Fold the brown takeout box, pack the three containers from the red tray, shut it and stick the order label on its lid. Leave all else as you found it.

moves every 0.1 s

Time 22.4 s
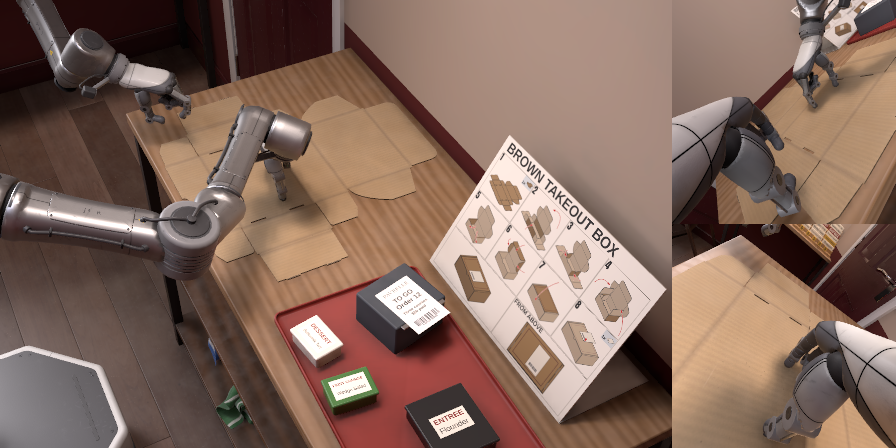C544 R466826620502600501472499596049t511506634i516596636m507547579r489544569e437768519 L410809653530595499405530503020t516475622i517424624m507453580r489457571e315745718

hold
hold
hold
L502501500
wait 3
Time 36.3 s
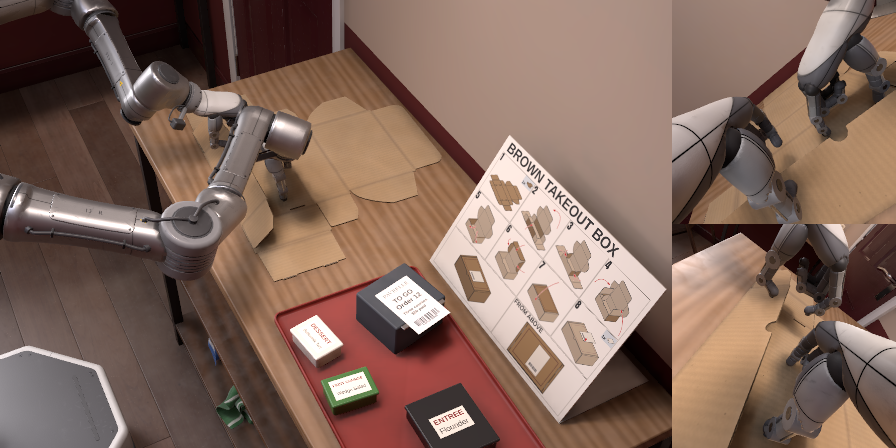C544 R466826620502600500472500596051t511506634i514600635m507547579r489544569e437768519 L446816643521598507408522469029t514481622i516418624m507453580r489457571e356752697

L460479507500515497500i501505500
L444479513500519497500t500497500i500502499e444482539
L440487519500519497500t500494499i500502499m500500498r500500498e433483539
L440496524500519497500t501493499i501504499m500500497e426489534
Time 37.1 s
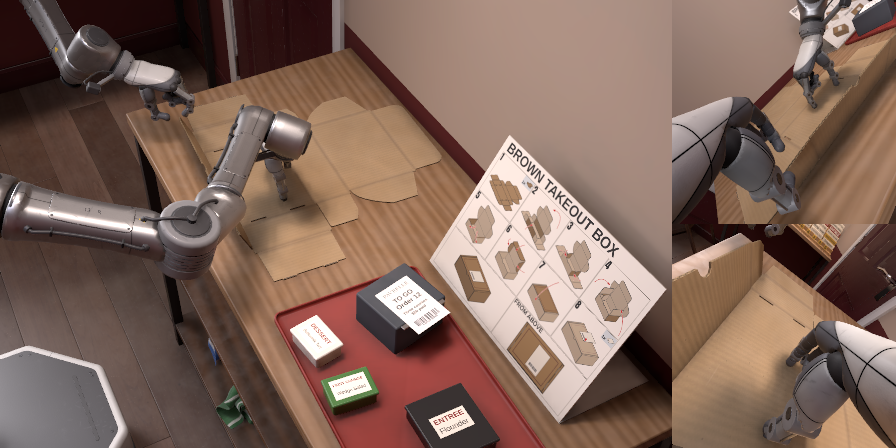C544 R466826621502600501472500596052t511505634i514599635m507547579r489544569e437768519 L412810655529596498405529506017t516473622i518427623m507453579r489456570e315743718

hold
hold
hold
L507515504500501500500
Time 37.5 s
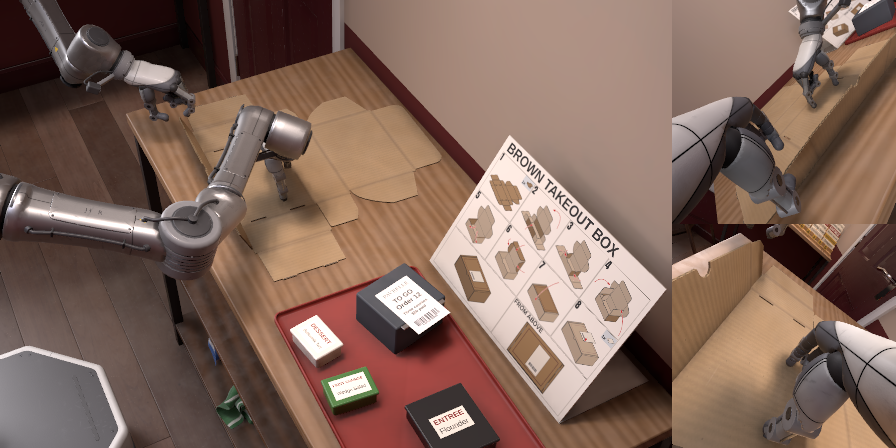C544 R466826621502600501472500596052t511505634i514599635m507547579r489544569e437768519 L412810655529596498404529506020t515475622i517424623m507453580r489456571e315743719

L514528508
L519533510500502500500
L523526510500503500500
L527511509500511500500
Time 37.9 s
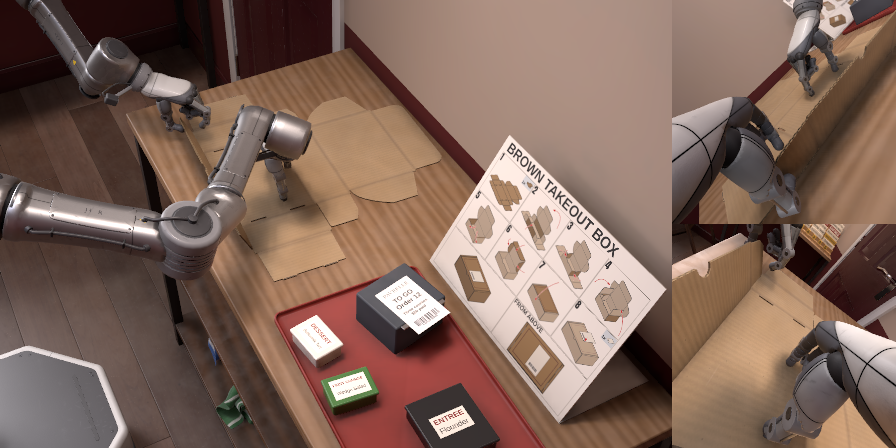C544 R466826621502600501472500596052t511505634i514599635m507547579r489544569e437768519 L420822659529596497405529510021t515475622i517424623m507453580r489456571e317751717

L531495505500520500500e517482497
L534486498500525500500e527472494
L535485491500526500500t500499501
L533488482500526500500
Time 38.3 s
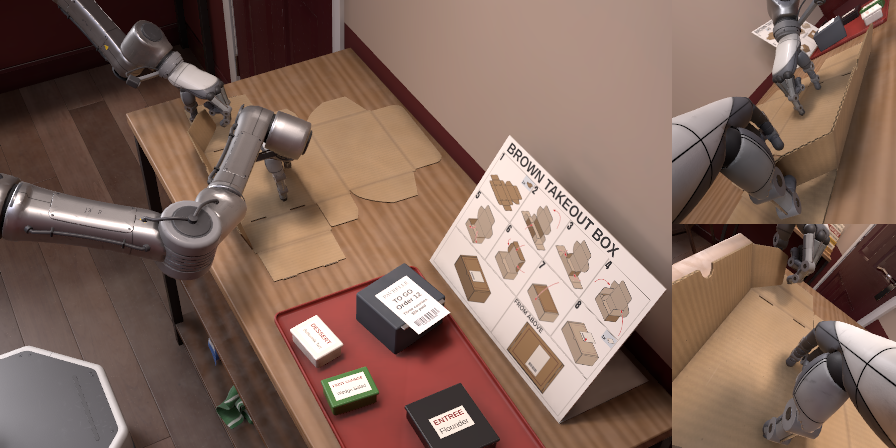C544 R466826621502600501472500596052t511505634i514599635m507547579r489544569e437768519 L433817658526596487414529542022t515477622i517424623m507453580r489456571e327743715

L529492475499526500500
L523497470497525502500t500498500
L517500468496525504500t500498500
L510503467495524505500
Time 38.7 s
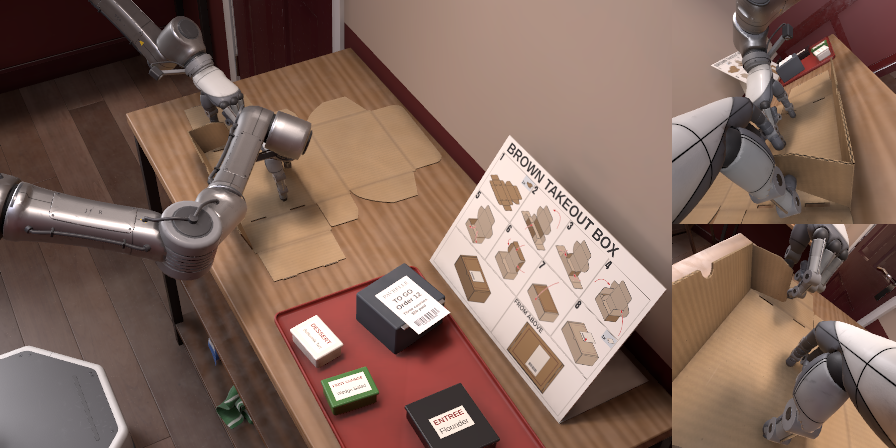C544 R466826621502600501472500596052t511505634i514599635m507547579r489544569e437768519 L440816647518596477431529566021t515476623i517424623m507453580r489456571e345735706

L504506466494524507500t501497499
L497510466494523508500
L492511467494520508500
L488511473496513506500
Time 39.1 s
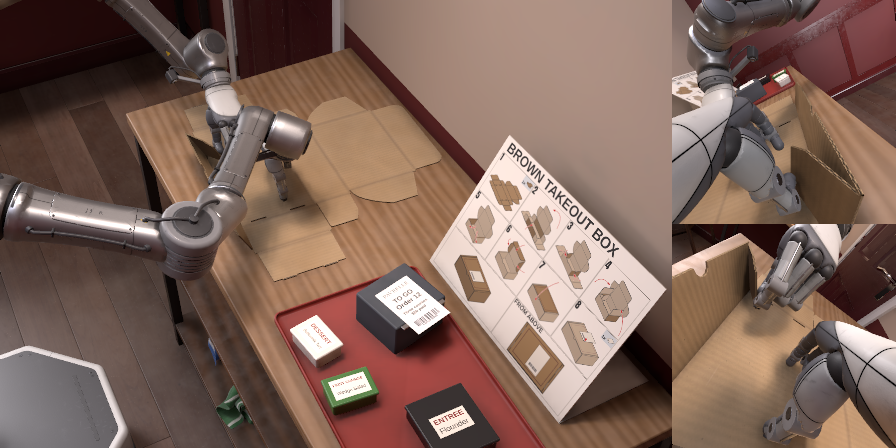C544 R466826621502600501472500596052t511505634i514599635m507547579r489544569e437768519 L438819631498594466454529584019t516474622i517424623m507453580r489456571e359736695

L488510481498505504500
L491506490t500500501
L498502498500499500500
L512494513501496497500t500501500
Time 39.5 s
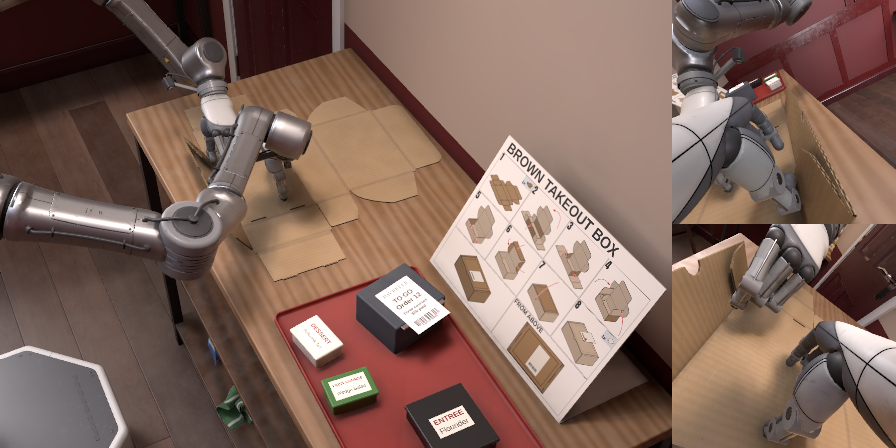C544 R466826620502600501472500596052t511506634i514599635m507547579r489544569e437768519 L435821628496594465454529584019t516474623i517424623m507453580r489456571e360737694

L523488526503491495500
L523486534504484494500
R497522494 L517488535505479493500t500501500
L508492537506476493500
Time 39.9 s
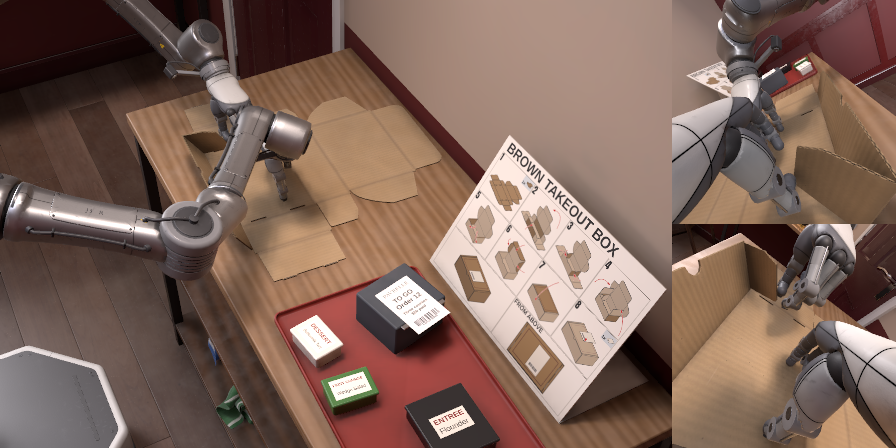C544 R466826620502600500472500596052t511506634i514599635m507547579r489544569e437767519 L444816642512595472438529573020t515475622i517424623m507453580r489456571e354735699

L506494540506477493500t500502500i500498500
L516495545504485495500t499505500i499494500
L529496550502495497500t499506500i499494500
L536498553
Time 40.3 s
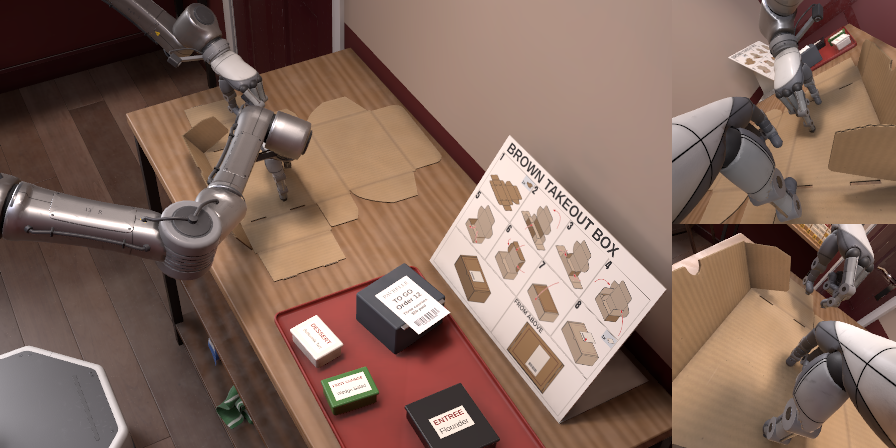C544 R466826620502600500472500596052t511506634i514599635m507547579r489544569e437768519 L452814662522595479428530563028t515480622i516418623m507453580r489456571e348736704

L536501554500501499500
L533510552500501499500
L528519545501501499500
L518527526
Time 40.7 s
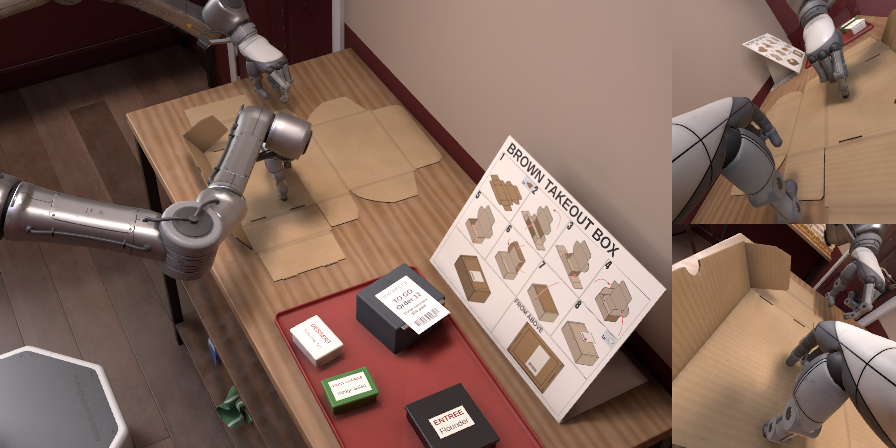C544 R466826620502600500472500596052t511506634i514599635m507547579r489544569e437767519 L465818682522595479430531564030t514481622i516417623m507453580r489456571e358745695

L508529508
L502521499
hold
hold
